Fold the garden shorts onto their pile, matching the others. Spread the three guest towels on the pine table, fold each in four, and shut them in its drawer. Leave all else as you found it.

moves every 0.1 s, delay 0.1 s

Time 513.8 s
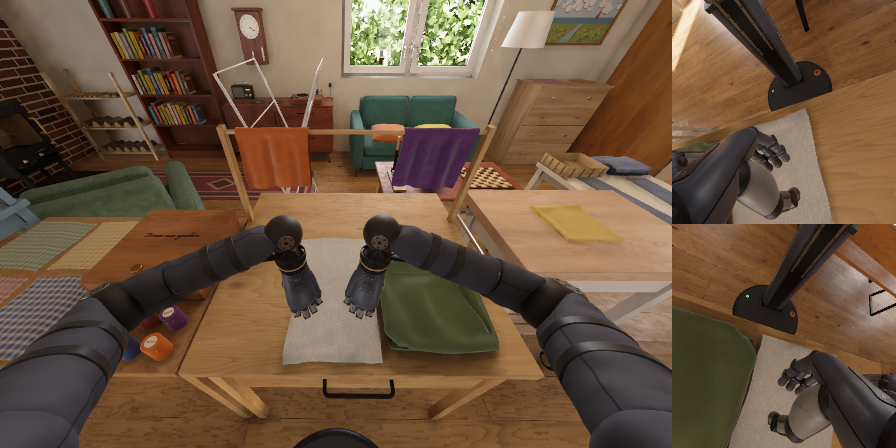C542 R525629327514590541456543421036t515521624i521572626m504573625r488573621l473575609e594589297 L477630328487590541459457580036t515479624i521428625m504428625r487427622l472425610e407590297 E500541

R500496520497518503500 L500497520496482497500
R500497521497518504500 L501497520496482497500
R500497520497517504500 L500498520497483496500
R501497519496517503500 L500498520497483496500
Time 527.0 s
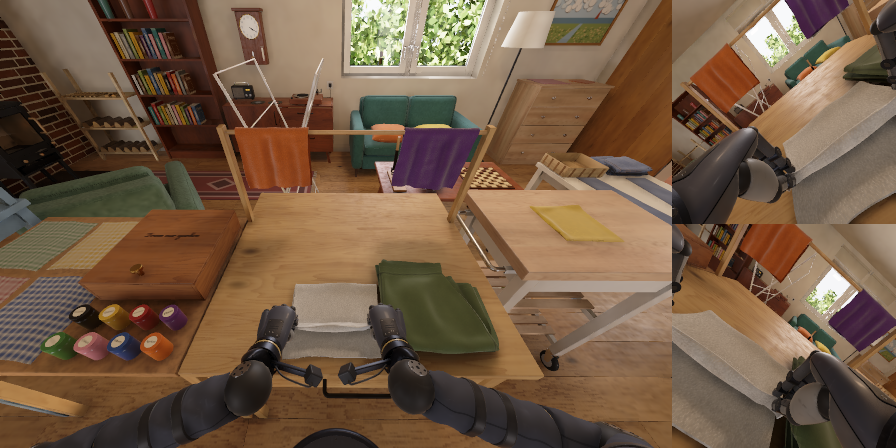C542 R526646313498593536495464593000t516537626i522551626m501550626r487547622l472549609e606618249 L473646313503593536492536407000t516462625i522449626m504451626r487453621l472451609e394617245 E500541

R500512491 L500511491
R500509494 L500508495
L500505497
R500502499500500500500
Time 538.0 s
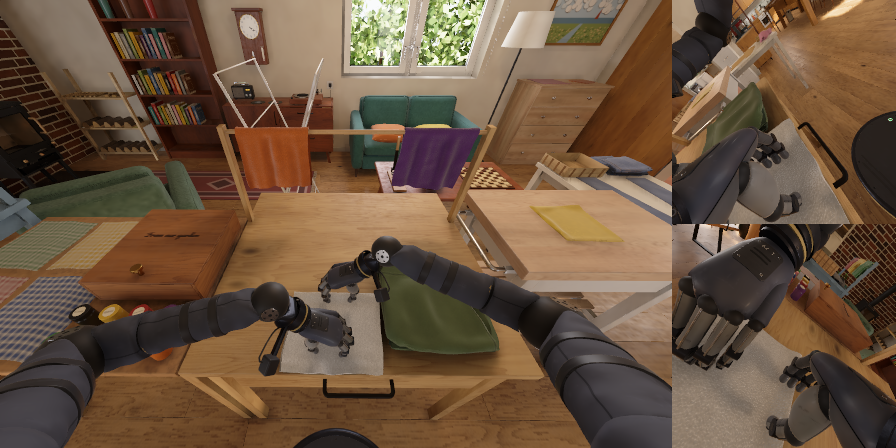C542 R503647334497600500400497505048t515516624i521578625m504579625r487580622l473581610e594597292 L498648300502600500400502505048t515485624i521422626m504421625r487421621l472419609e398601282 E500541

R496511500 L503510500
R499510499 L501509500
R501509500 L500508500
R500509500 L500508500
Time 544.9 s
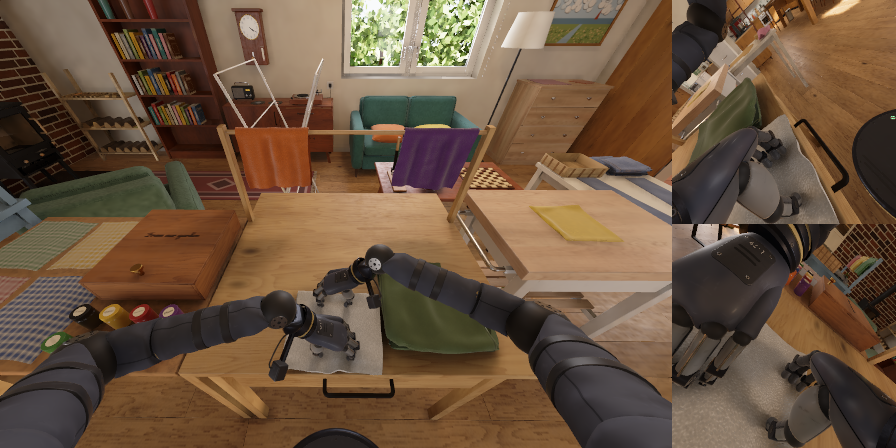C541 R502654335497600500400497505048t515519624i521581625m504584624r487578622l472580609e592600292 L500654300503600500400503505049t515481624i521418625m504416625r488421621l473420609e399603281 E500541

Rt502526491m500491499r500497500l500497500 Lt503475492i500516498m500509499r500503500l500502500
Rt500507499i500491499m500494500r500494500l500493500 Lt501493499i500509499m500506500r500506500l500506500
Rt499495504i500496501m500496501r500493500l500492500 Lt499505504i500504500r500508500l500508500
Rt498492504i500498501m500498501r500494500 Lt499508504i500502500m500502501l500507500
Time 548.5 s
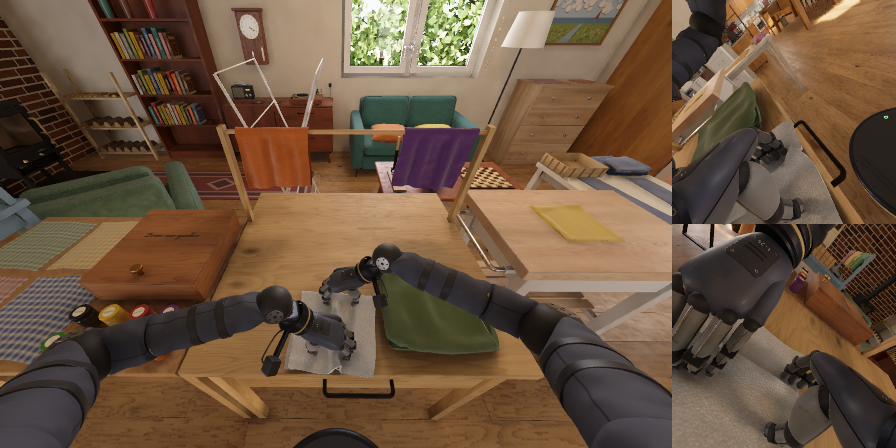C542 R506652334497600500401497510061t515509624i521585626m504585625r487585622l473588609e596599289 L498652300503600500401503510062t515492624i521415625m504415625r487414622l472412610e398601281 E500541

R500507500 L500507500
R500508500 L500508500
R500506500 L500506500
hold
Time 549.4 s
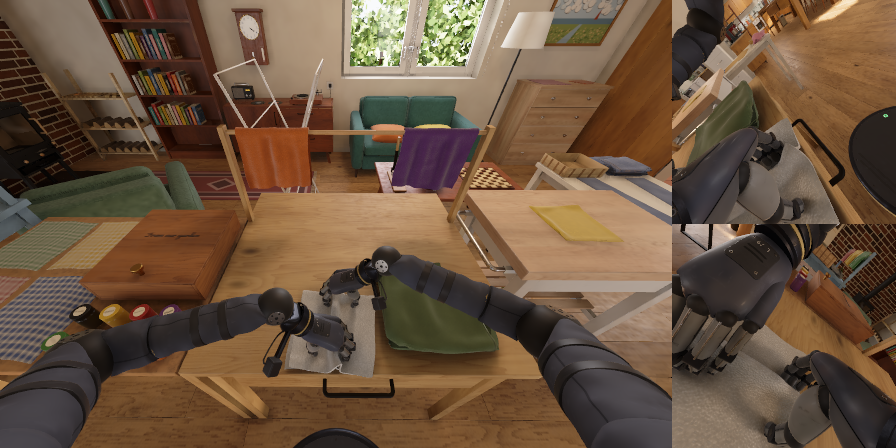C541 R505654335497600500401497510057t515509624i521582626m504581625r488581622l473583609e595600290 L498654300503600500401503510057t515491624i521418625m504419625r487419622l472416609e398602281 E500541

Rt500506500i500495500m500495500r500495500l500495500 Li500505500m500505500r500505500l500506500
Ri500495500m500495500r500495500l500495500 Lm500505500r500505500l500506500
Rt500501500i500495500m500495500r500495500l500495500 Lt501500500i500505500m500505500r500505500l500505500
Ri500494500m500495500r500495500l500495500 Li500505500m500505500r500505500l500506500
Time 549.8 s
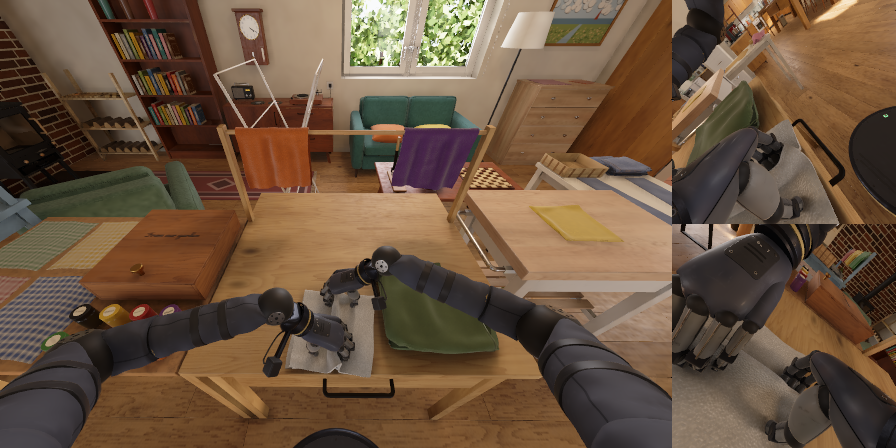C541 R505654335497600500401497510051t515511624i521578626m504576625r488575622l473577609e595600290 L498654300503600500401503510052t514490624i521422625m504423625r487425622l472423609e398602281 E500541

Rm500495500r500494500l500495500 Li500505500m500505500r500505500l500506500
Ri500494500m500495500r500494500l500495500 Li500505500m500505500r500505500l500505500
Ri500494499m500495500r500494500l500495500 Li500505500m500505500r500505500l500505500
Ri500494499m500495500r500494500l500495500 Li500505500m500505500r500505500l500505500
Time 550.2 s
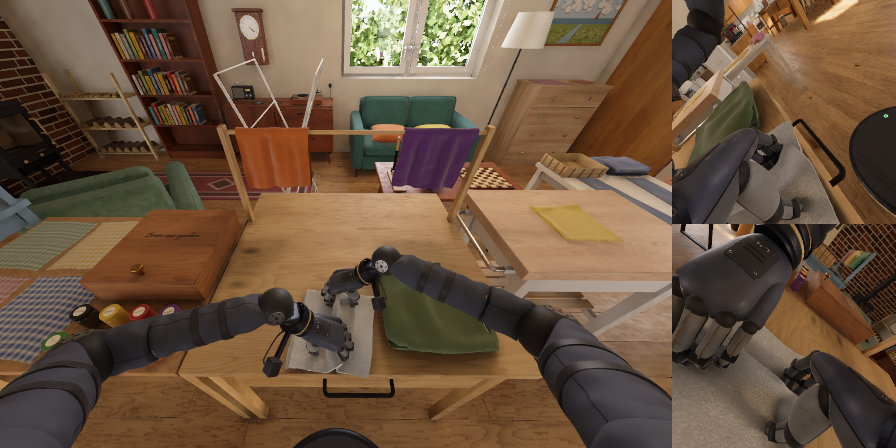C541 R505653335497600501401497510046t515510624i521572626m504571625r488568622l472570609e595600290 L498654300503600500401503510047t515490624i521427626m504428625r488431622l472430609e398602281 E500541

Ri500494499m500495500r500494500l500495500 Li500506500m500505500r500505500l500505500
Ri500496500m500496500r500494500l500495500 Li500506500m500505500r500505500l500505500
Ri500496500m500496500r500494500l500495500 Li500506500m500505500r500505500l500505500
Ri500496500m500496500r500494499l500495500 Li500506499m500505500r500505500l500505500
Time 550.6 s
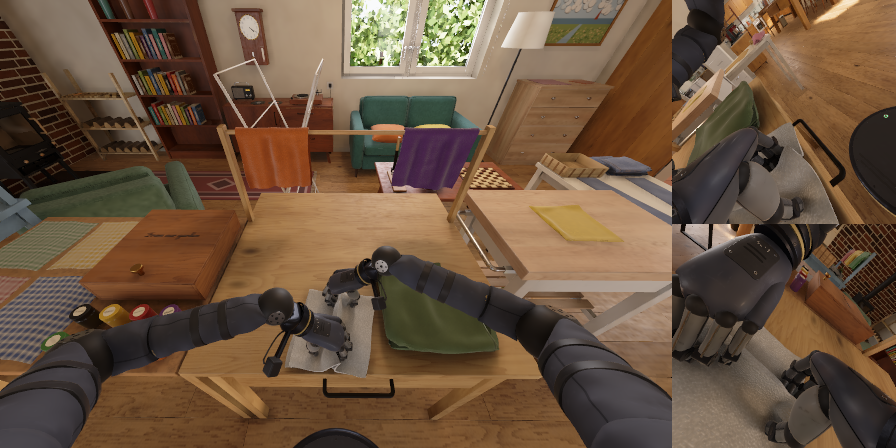C541 R505654335497600500401497510041t515510624i521568625m504565625r488561622l472564609e595600290 L498654300503600500401503510042t515490624i521433626m504434625r488437622l472436609e398602281 E500541

Ri500496500m500496500r500494499l500495500 Li500506499m500505500r500505500l500505500
Ri500496500m500496500r500494500l500495500 Li500506500m500505500r500505500l501505500
Ri500496500m500496500r500495500l500495500 Lm500505500r500505500l501505500
Ri500495500m500496500r500495500l500495500 Li500505500m500505500r500505500l500505500
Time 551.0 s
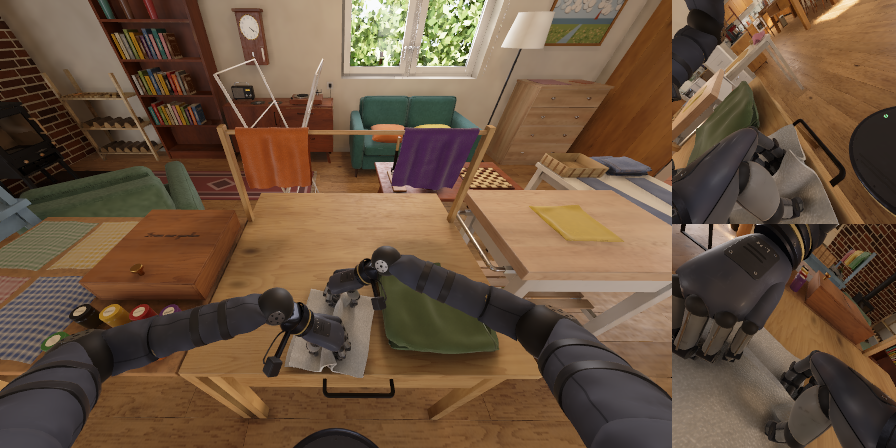C541 R505653335497600500401497510037t515510624i521564625m504561625r487554622l472558609e595600290 L498654300503600500401503510036t515490624i521439626m504439625r487443622l473442609e398602281 E500541

Ri500495500m500496500r500494500l500494500 Li500506500m500505500r500505500l500505500
Ri500494500m500496501r500494500l501494500 Li500506500m500505500r500506500l500505500
Ri500494499m500496500l501494500 Li500506500m500505500r500506500l500505500
Ri500493499m500495500 Li500507499m500505500r500505500l500504500
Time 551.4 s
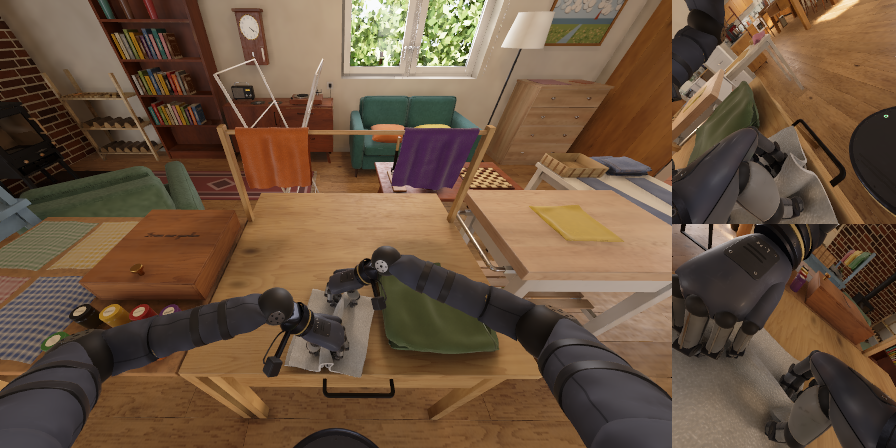C541 R505653335497600501401497510033t515510624i521559626m504556625r487549622l472551610e595600290 L498654300503600500401503510031t515490624i521444626m504444625r487450622l472448609e398602281 E500541

Ri500494500m500495500 Li500507499m500505500
Ri500495500m500496500 Li500507499m500505500
Ri500494499m500495500 Lm500505500
R502506500i500493499m500495500 Lt500488500i500503499m500502499
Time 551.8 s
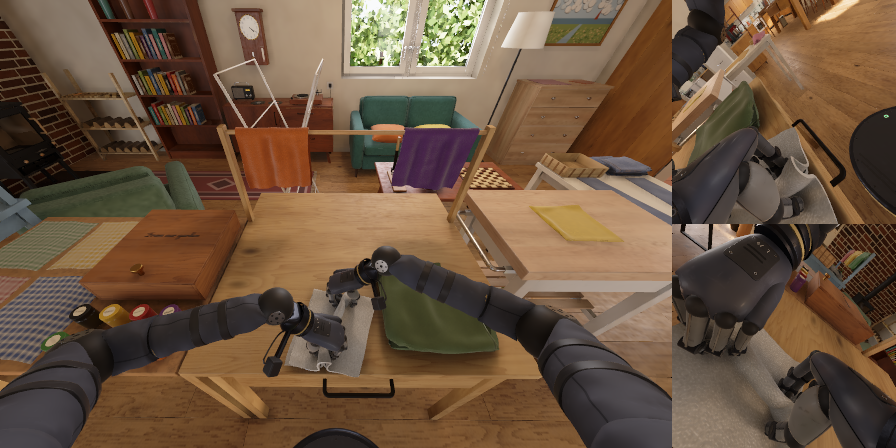C541 R505653335497600500401497510028t515510624i521554626m504551625r487547622l473549609e595600290 L498654300503600500401503510024t515490624i521452625m504450626r487452622l472451609e398602281 E500541

Rm500495500 Lt501473497i499508497m501504498
Ri500494499 Lt503460491i499515493m501508496
Rt501522498i499493497m500497498 Lt504457486i498519490m501511495
Rt503536493i499487494m501494496 Lt504462486m501511495
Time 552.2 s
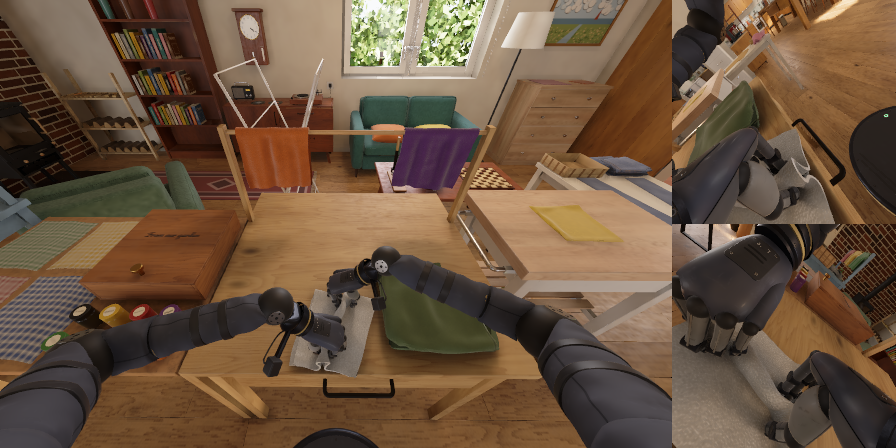C542 R505653335497600500401497510022t515511624i521549625m504547625r487547622l473549609e595600290 L498654300503600500401503510008t515476624i520454624m504453624r487452622l472451609e398602281 E500541

Rt504547487i498481491m501491495 Lt504463486m501510495
Rt504542486i497481491m501490495 Lt504462486
Lt504461485
Rt504539485i497481490
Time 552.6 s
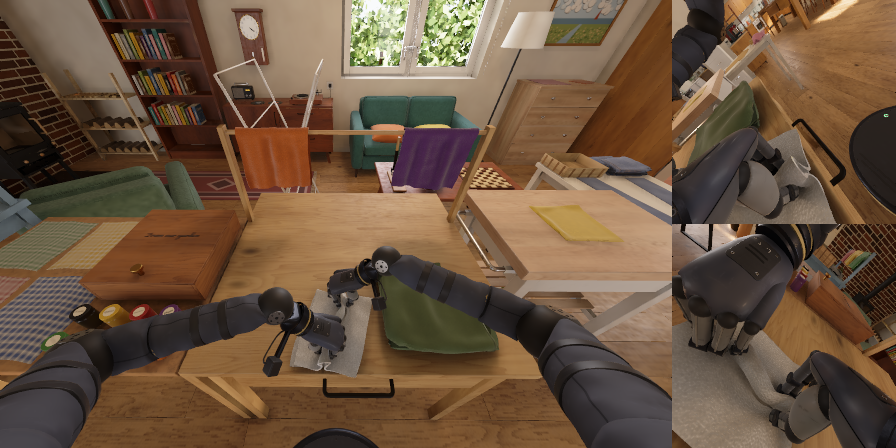C541 R505653335497600500401497510007t515524624i521546624m504546625r487547622l473549609e595600290 L498654301503600500401503511006t515475624i521454624m503454624r487452622l472451609e398602281 E500541

hold
Rt505540485
hold
Rt505540484
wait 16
R501503501 L500502499
R501499501 L500498499
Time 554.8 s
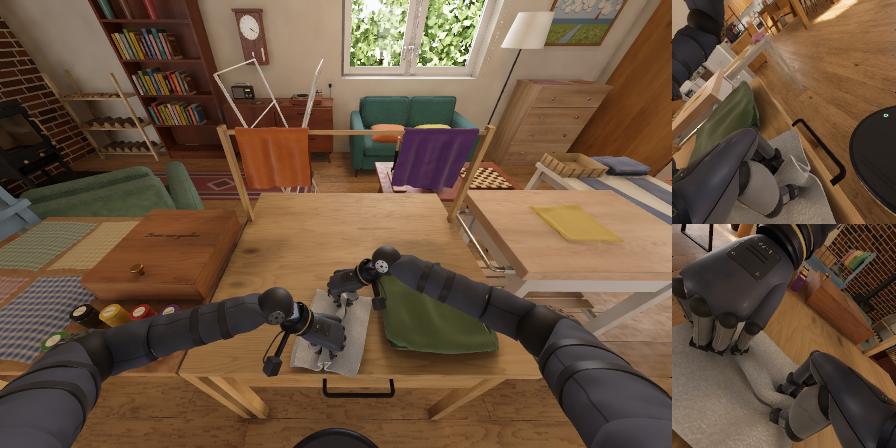C541 R505653335497600500401497510006t515525624i521547624m504546625r487548622l473549609e595600290 L498653301503600500401503511006t515474624i521453624m503454624r487452622l472451609e398602282 E500541

R501495501500499500500 L501494499499499500500
R501489501 L501489499
R501486501 L502485499500499500500
R502484500500499500500 L504484499
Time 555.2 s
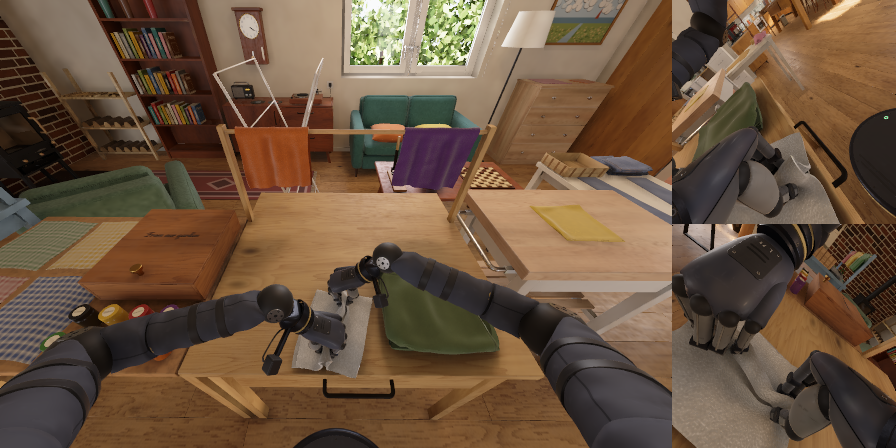C542 R506649334498600500400498509006t515526624i521547625m503547625r487548622l473549609e596598290 L499649300503600500400503509005t515474624i521453624m503454624r487452622l472451609e398600282 E500541

R504483500 L507484499500499500500
R507483500500499500500e508489502 L510484499500498500500
R511483499500498500500 L516482498500498500500
R515482498 L520482497500498500500
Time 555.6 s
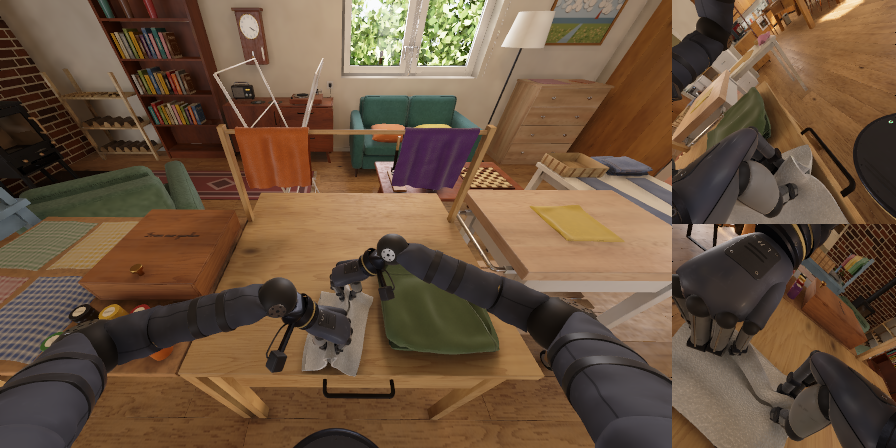C542 R509642334498600501400497507006t515526624i521547625m503547625r487548622l473549609e600594290 L503641299503600500400503507005t515474624i521453625m503454624r487452622l472451609e402600286 E500541

R517483498500499500500 L522483497
R517484498500498500500 L522484498500499500500t505462485
R516486498 L522486498500498500500
R517489498499498500500 L522488497500498500500
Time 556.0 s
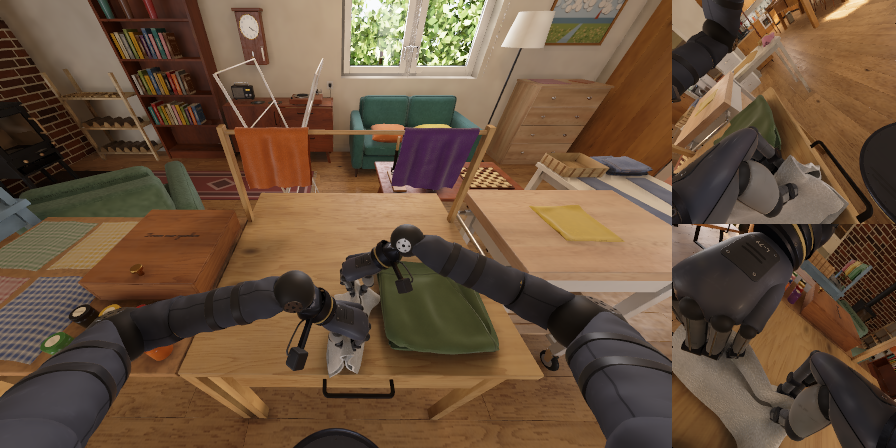C542 R515635333498600501400497505006t515526624i521547625m503547625r487548622l473549609e604591289 L512635298503600500400503505005t515474624i521453625m503454624r487452622l472451609e408600290 E500541

R517490498 L523490497500498500500
R517491498500498500500 L523491497500498500500
R514493498 L519493498
R510495499500499500500 L513495499500499500500
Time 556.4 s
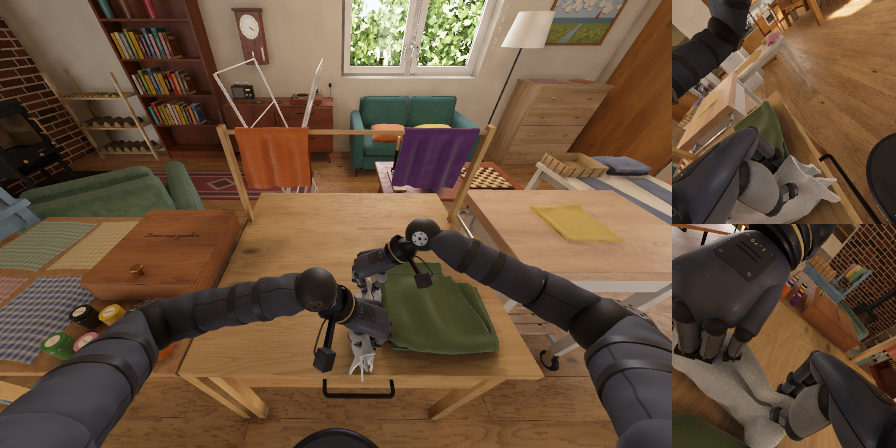C542 R523631332497600500400497502005t515526624i521547625m503547625r487548622l473549609e610588285 L522630297502600500400502502005t515473624i521453625m503454625r487452622l472451609e420601296 E500541

R505498499 L506498499
hold
hold
R500500500
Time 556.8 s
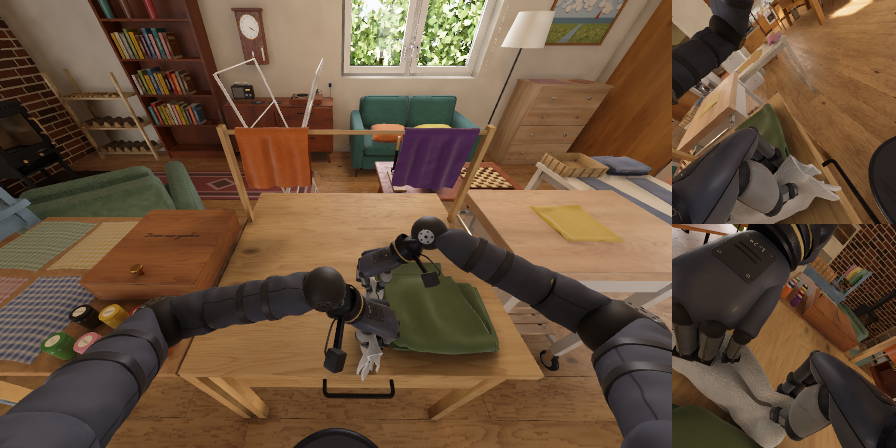C542 R525630332497600500400497502005t515527624i521547625m503547625r487548622l473549609e611587285 L524630297502600500400502502005t515473624i521453625m503454625r487452622l472451609e422601296 E500541

hold
hold
hold
hold
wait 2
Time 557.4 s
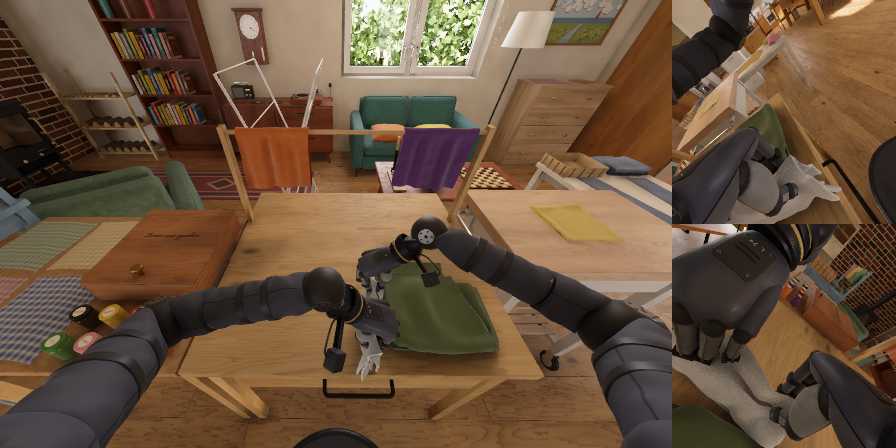C542 R525630332497600500400497502005t515527624i521547625m503547625r487548622l473549609e611587285 L524630297502600500400502502005t515473624i521453625m503454625r487452622l472451609e422601296 E500541

hold
R487506504500500493500 L487505504500500493500
R474511507500500486500 L474511507500500486500
R464511507500500485500 L465513506500499485500
R462511504500500487500 L463512504500499486500
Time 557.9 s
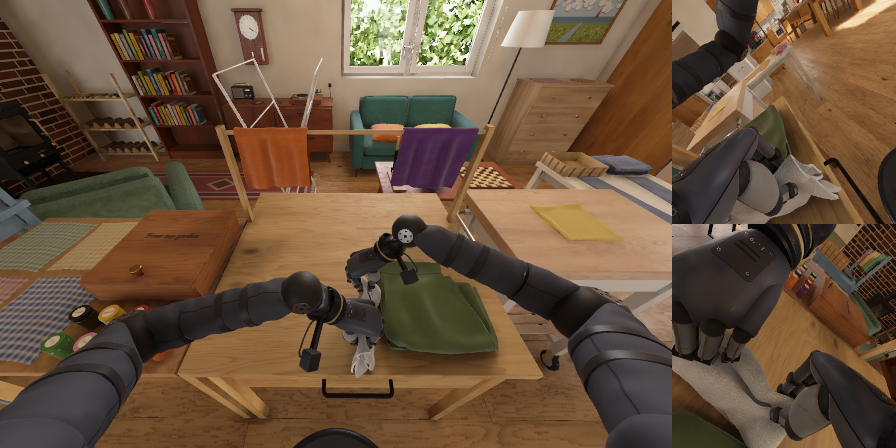C542 R516634334513599500401513502005t515526624i521547625m504546625r487548622l473549609e600587294 L516634299518598500402518501005t515473624i521452625m502453625r487452622l472451609e407603286 E500541

R465512503500500488500 L465512503500500488500
R468512502500500489500e458496521 L467513503500500489500
R470513502500500490500 L469515502500500490500
R471516501501500491500 L471516501500500491500
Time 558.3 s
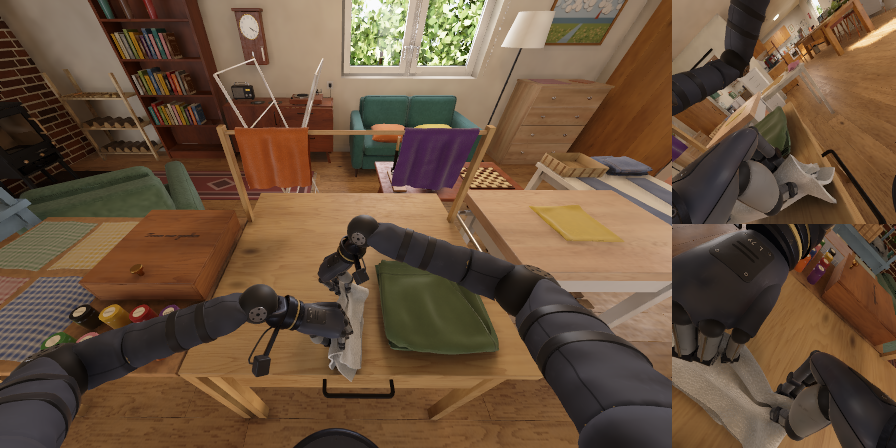C542 R502640335530596499404530501005t515527624i521547624m504546625r487548622l473549609e581587304 L501639300535594500406535501005t515472624i521451625m502453625r487452622l472451609e389600272 E500541

R475516500501500492500 L476517500500500492500
R481516499500500493500 L481517499500500493500
R485515499500500495500 L485515500500500495500
R488514500500500497500 L488514500500501496500
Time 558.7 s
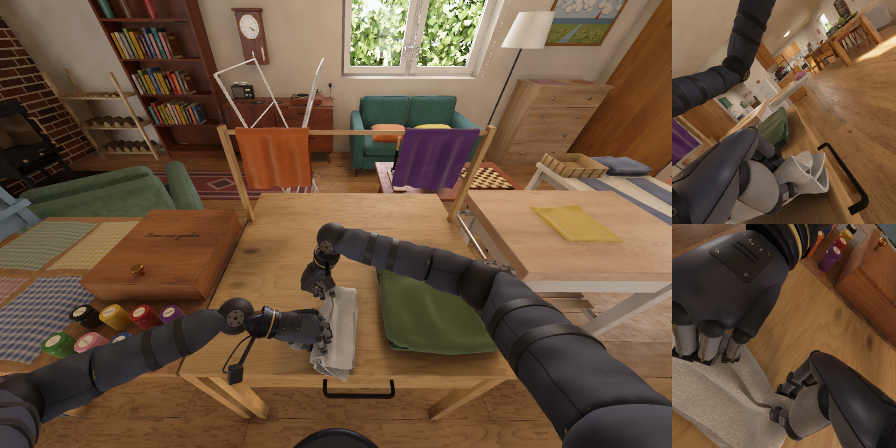C542 R493647335540592499408540502005t515527624i521547624m504546625r487548622l473549609e568588306 L492646301544590500410544501005t515472624i521451625m502452625r487452622l472451609e384600263 E500541

R491513500500500497500 L491514500500501497500
R493512500501500497500 L493512499500500497500
R496507500 L497507499
hold
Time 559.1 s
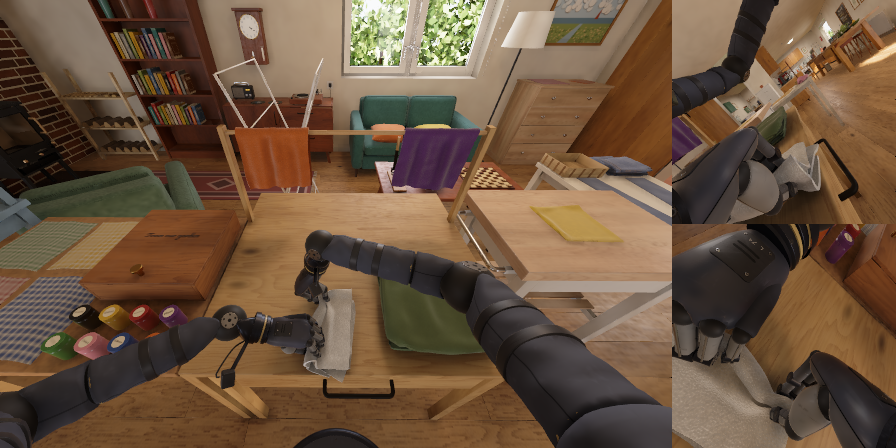C542 R490651336543590499410543502005t515527624i521547624m504546625r487548622l473549609e563589306 L490651301548588499412548501005t515472624i521451625m502452625r487452622l472451609e384603259 E500541

hold
L500501500
hold
hold
hold
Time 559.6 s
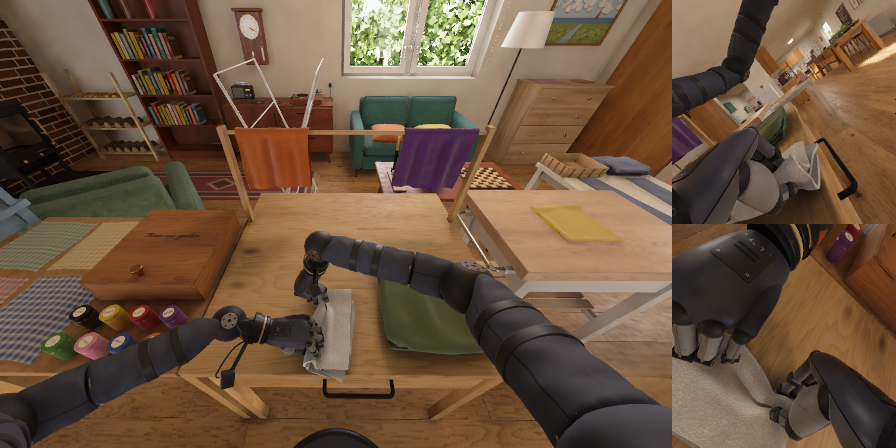C542 R490651336543590500410543502005t515527624i521547624m504546625r487548622l473549609e563589306 L489651301548588499412548502005t515472624i521451625m502452625r487452622l472451609e384603259 E500541

Rt504535487i498485492m501494496r500502500l499503500 Lt504467487i498518491m503508495r500499500l499498501
Rt502518495i500503500m500510501r499512501l496514502 Lt502484495i500496500m501494499r499489501l497488502
Rt500494500i500526502m499532503r498529501l496527502 Lt500508500i500477501m499471502r498472501l498475502
Rt500482501i500535502m500534502r499530501l500531500 Lt500519501i500471501m499469502r499471500l501468499
Rt500477501i499531499m502524499r501519499l503523498 Lt500524501i499471499m501475499r501480499
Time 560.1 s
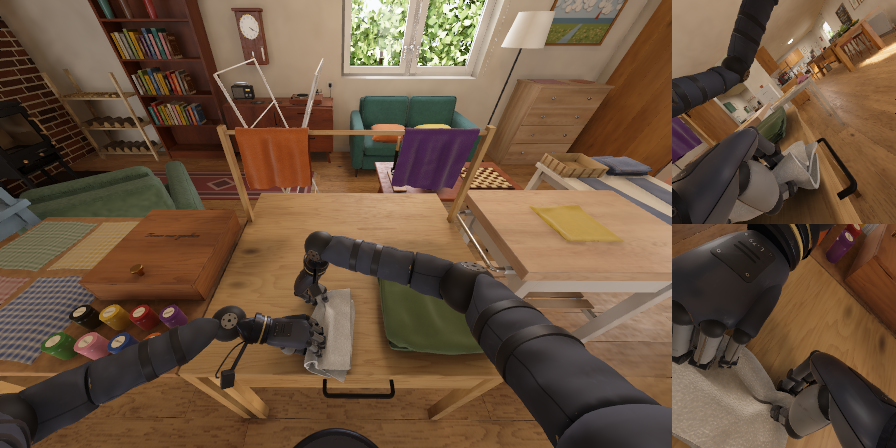C542 R490651336543590500410543502021t515528624i521562627m503566627r486566623l469568612e563589306 L489651301548588499412548501020t515472623i521438626m503436627r486434624l469434612e384603258 E500541

Rt500484500i499518498m502512498r502510498l503511498 Lt500515500i500483498m501487497r502491498
Rt500495499i500505498m501504498r501506499l502505499 Lt500506500i500494499m501495499r501493499l501495499
Rt500501499i500502499 Lt500504500m500498500
Rt500502500 Lt500504500
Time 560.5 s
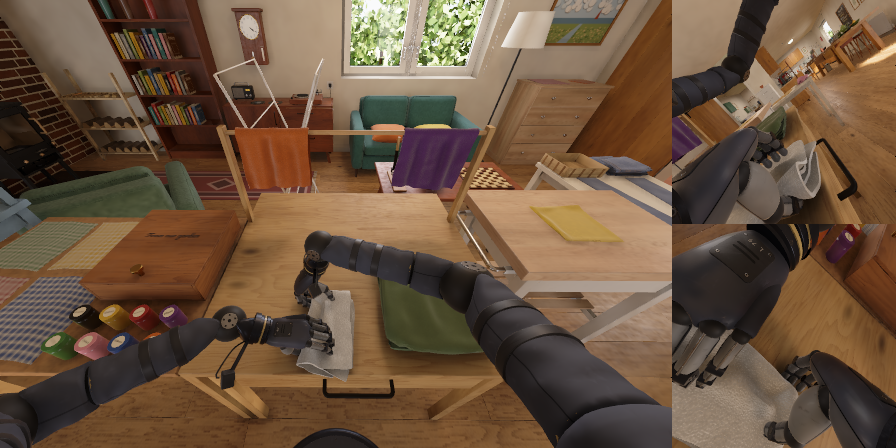C542 R490651336543590500410543502060t515509624i521584625m504583625r487582622l472585610e563589306 L489651301548588499412548501056t515488624i521416625m504417625r487418622l472415609e384603259 E500541

Ri500499500 Lt500505500
hold
Lt500506500
hold
Lt500506500
hold
Lt500506500
Lt500507500
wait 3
R499500500500500501500 L499501500500500501500
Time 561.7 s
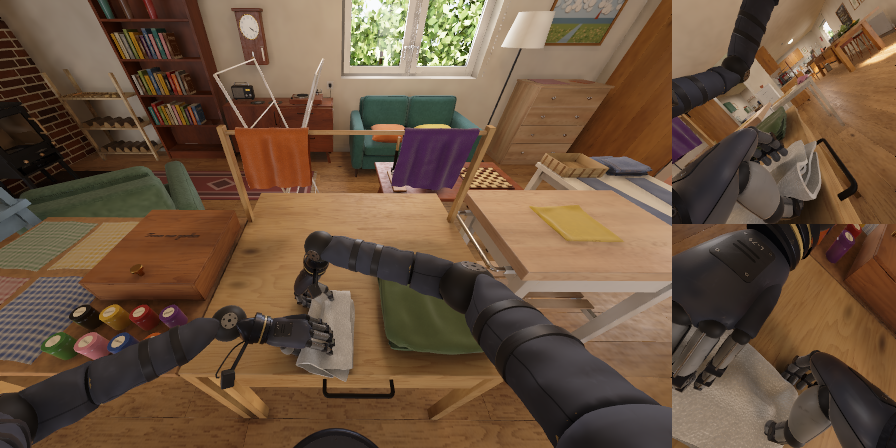C542 R490651336543590500410543502058t515510624i521583625m504584625r487584622l472586609e563589306 L489651301548588499412548501057t515489624i521417626m504417625r487416622l472414609e384603259 E500541

R497499500500500503500 L497501500500500503500t499507500e496493505
R496499500500500504500 L495500500500500505500
R496499500500500505500 L495499500500500505500
R496499500500500506500 L496499500500500505500
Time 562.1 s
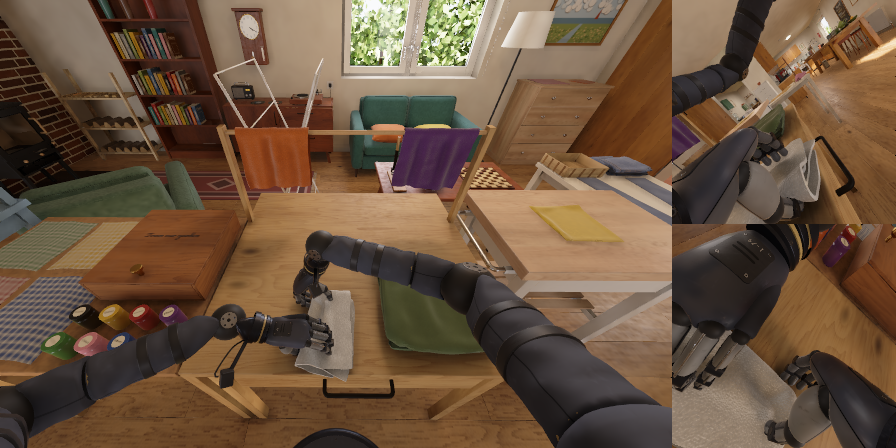C542 R488651336539592500408539502058t515510624i521583625m504584625r487584622l472586609e564590305 L488651301543590499410543501061t515492624i521417626m504417625r487416622l472414609e382599261 E500541

R496498500500500506500 L496499500500500506500t500502500
R496498500500500507500 L496498500500500507500t500498500
R496498500500500507500 L496497500500500507500t501495500
R497499500500500507500 L497498500500500507500
